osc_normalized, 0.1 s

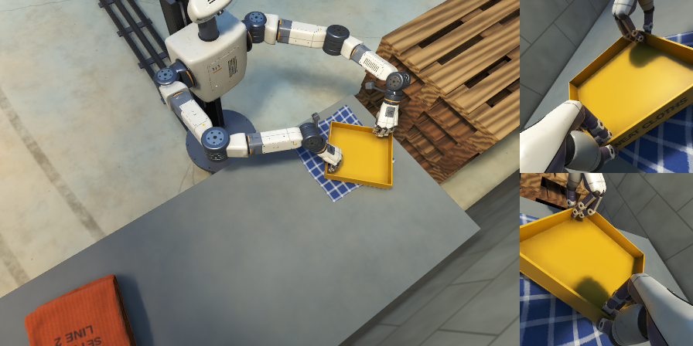R 671 68 865, 0 0 -100, 79 62 0, 0, tips 15 40 124, 17 52 125, 5 53 125, -12 53 121, -28 52 110. L 711 326 864, 0 0 -100, -61 79 0, 0, tips 15 -38 125, 21 -51 126, 5 -52 124, -12 -52 122, -28 -52 110. Base. Camera 881 -526 2006, -28 29 -91, 68 73 2

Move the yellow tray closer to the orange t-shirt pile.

[0.000, 0.001, 0.014, 0.000, 0.000, 0.000, 0.99, 0.000, 0.000, 0.000, 0.000, 0.000, 0.000, 0.000, 0.000, 0.000, 0.000, 0.000, 0.000, 0.000, 0.000, 0.000, 0.000, 0.001, 0.015, 0.000, 0.000, 0.000, 1.00, 0.000, 0.000, 0.000, 0.000, 0.000, 0.000, 0.000, 0.000, 0.000, 0.000, 0.000, 0.000, 0.000, 0.000, 0.000, 0.000, 0.000, 0.000]
